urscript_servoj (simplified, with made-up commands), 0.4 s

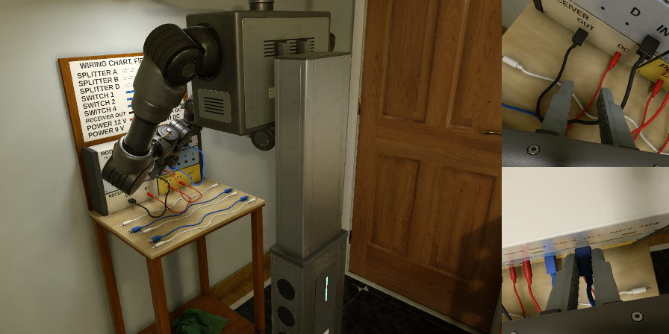R joints 27 1 -19 91 -14 -89 -147, 634 -140 209, 49 0 -87, 1 -100 0, 15. L joints 32 11 -63 97 -8 -96 -92, 534 70 155, 54 19 -82, 34 -94 1, 27. Torso joints 921. Base. Camera -638 748 656, 66 -67 -35, -72 -70 -3
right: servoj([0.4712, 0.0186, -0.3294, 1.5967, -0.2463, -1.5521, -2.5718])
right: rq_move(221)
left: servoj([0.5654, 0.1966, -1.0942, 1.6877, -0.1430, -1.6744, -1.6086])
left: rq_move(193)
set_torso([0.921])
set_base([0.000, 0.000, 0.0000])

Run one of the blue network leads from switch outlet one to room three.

right: servoj([0.5031, 0.0210, -0.3375, 1.5421, -0.2447, -1.5192, -2.5652])
right: rq_move(255)
left: servoj([0.5656, 0.1936, -1.0888, 1.6787, -0.1439, -1.6690, -1.6134])
set_base([0.000, 0.000, 0.0001])
